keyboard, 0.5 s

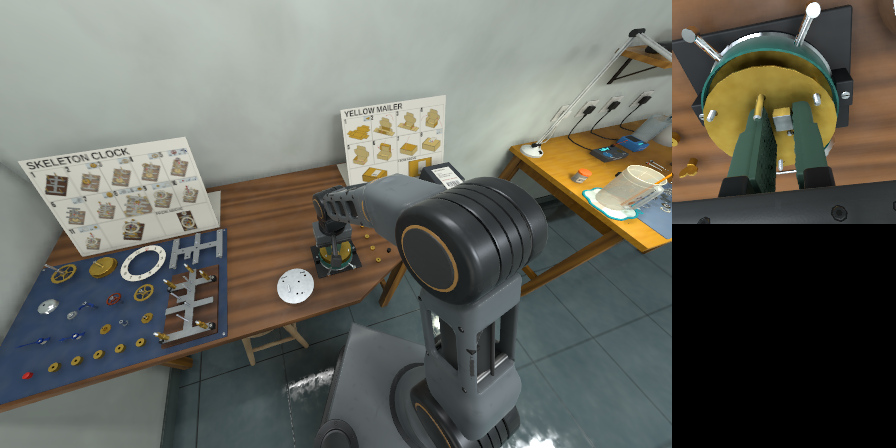R -11 572 360, -1 100 0, -96 -1 -29, 16. Base. Head 17 52. Camera 643, 0 79 61, 100 0 0

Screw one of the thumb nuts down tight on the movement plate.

> d33 r55 s3 q26 z10
